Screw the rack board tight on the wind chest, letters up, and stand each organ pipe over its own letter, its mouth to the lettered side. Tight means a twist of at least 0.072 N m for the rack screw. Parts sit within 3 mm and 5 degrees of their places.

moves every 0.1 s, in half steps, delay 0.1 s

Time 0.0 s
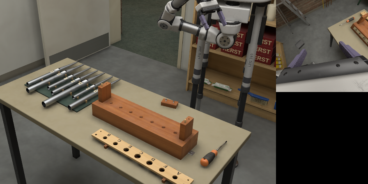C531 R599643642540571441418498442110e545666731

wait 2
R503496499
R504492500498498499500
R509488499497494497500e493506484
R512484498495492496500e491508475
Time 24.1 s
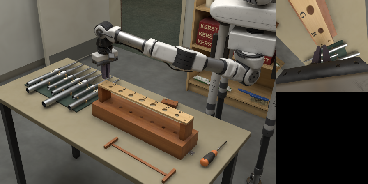C531 R466691594501600500421500438008e549649563

R502508496
R501510498
R500510500
R500510500
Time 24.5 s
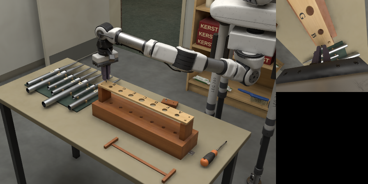C531 R466693593500600499421499438008e549649562

R500510500
R500510500
R500510500
R500508500
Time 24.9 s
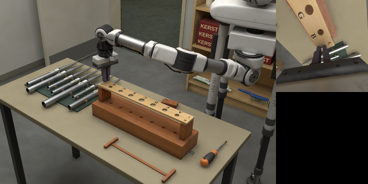C531 R466695593500600499421500438008e549650561

R498506499
R500500500500500500500
hold
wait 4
R499500497500546500500
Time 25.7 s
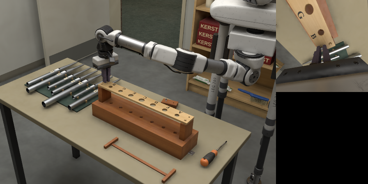C531 R466696593501600499421500438008e549650561

R499500497500594500500
R499500497499616502500
R498500499499618502500
R498500499500618500500
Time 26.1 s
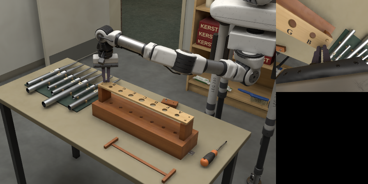C531 R466696593500600499400500509008e549652561

R499500497500618500500
R499500497499618502500
R499500497499618502500
R499500497497618501500
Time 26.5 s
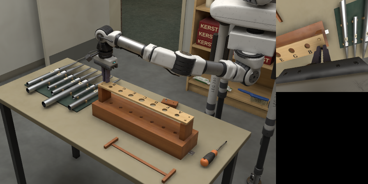C531 R466696593500600499442501581008e548654560

R499500497498616499500
R499500497500616500500
R499500497500618500500
R499500497499618502500
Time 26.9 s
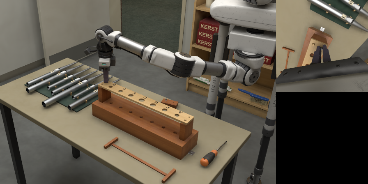C531 R466696593501600499523501597008e548655560

R499500497499618502500
R499500497500618500500
R499500497498618499500
R499500497497618501500
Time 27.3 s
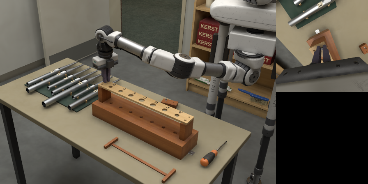C531 R466696593501600499589500546008e547657560

R499502497499618502500
R499502497500618500500
R499502497498616499500
R499502497498616499500
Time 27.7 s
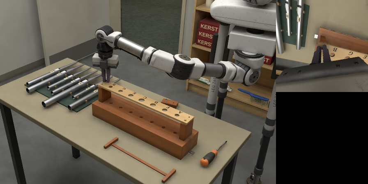C531 R466696593500600499593499464008e547658560

R499502497500618500500
R499502497500618500500
R499502497499618502500
R499502497499618502500
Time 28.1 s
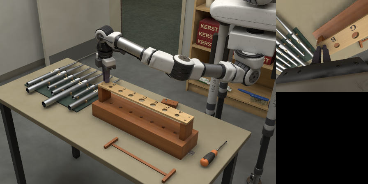C531 R466696593500600499533499406008e547659560

R499502497497610501500
R499502497498570499500
hold
R499502497500504500500
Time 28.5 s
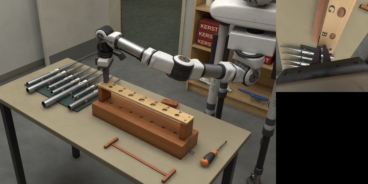C531 R466696593501600499482499402008e547659560

hold
hold
R499502497500498500510
R499502497500498500507
hold
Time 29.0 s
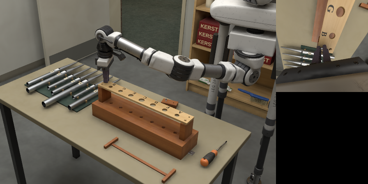C531 R466696593501600499481499402010e547659560

hold
R500500500500492500500
R500500500500452500500
R500500500500408500500
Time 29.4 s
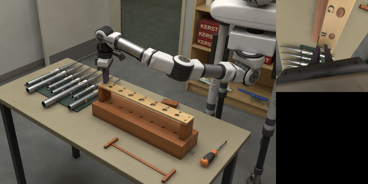C531 R466696593501600499495499400015e547659560

R500500500500384500500
R500498500500380500500
R500498500500380500500
R500500500500380500500
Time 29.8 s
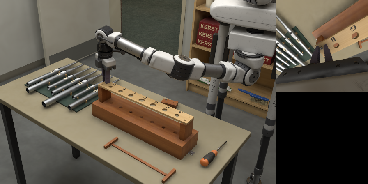C531 R466696593500600499572499430015e547658560

R500500500500378500500
R500500500500378500500
R500500500500380500500e500502500
R499500502500380500500
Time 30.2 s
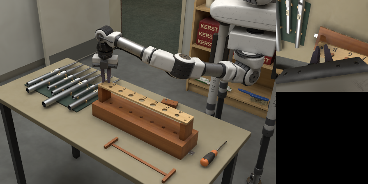C531 R466696593500600499599500511015e547657560

R499500502500380500500
R500500500500380500500
R500500500502380501500
R500500500501378503500
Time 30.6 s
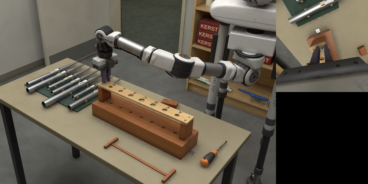C531 R466696593501600499556500583015e547656560

R500500500500378500500
R500500500500380500500
R500500500500380500500
R500500500500380500500
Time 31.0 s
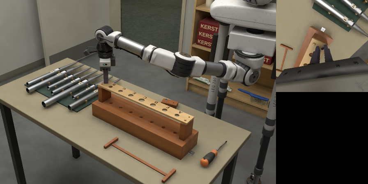C531 R466696593500600499471501596015e548654560

R500500500500380500500
R500500500500380500500
R500500500500380500500
R500500500500378500500
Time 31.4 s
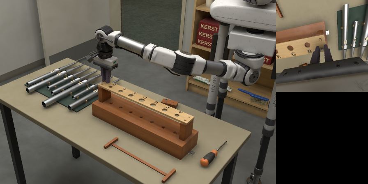C531 R466696593500600499408501540015e548653561

R500500500500378500500
R500500500500380500500
R500500500502380501500
R500500500500388500485
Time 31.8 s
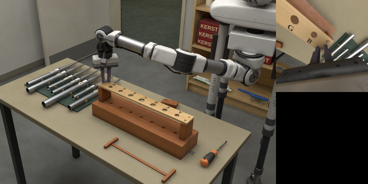C531 R466696593500600499411500455015e549650561

R500500500500428500500
R499500502500472500500
R500500500
hold
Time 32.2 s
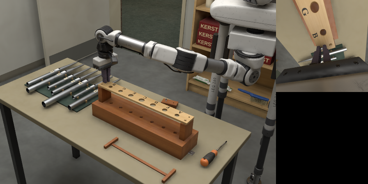C531 R466696593501600499430500429008e549650562

hold
R499500497499508502500
R499500497499550502500
R499500497500594500500
R499500497500616500500
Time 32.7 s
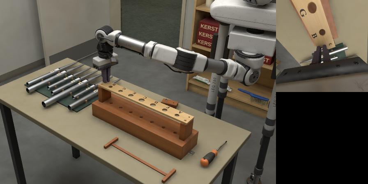C531 R466696593500600499415500447008e549650561

R499500497499620502500
R499500497499622502500
R499500497498622499500
R499500497498622499500
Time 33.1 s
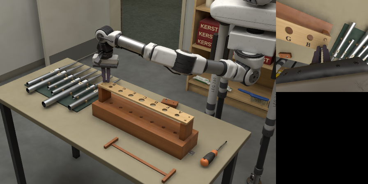C531 R466696593500600499405501530008e548652561

R499500497499622502500
R499500497499620502500
R499500497500620500500
R499500497500622500500
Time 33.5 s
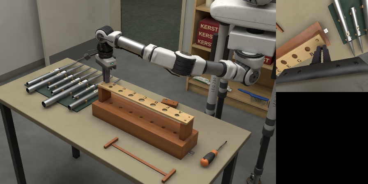C531 R466696593500600499462501592008e548654560

R499500497500622500500
R499500497500622500500
R499500497499622502500
R499500497499622502500
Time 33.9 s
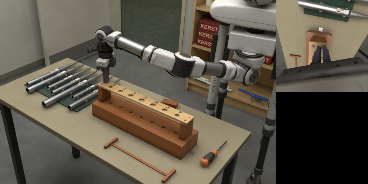C531 R466696593501600499547500588008e548656560

R499500497500622500500
R499500497498622499500
R499500497497620501500
R499500497500620500500
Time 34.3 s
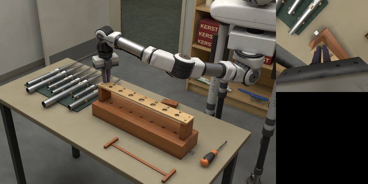C531 R466696593501600499598500521008e547657560

R499500497500622500500
R499500497500622500500
R499500497499622502500
R499500497499622502500
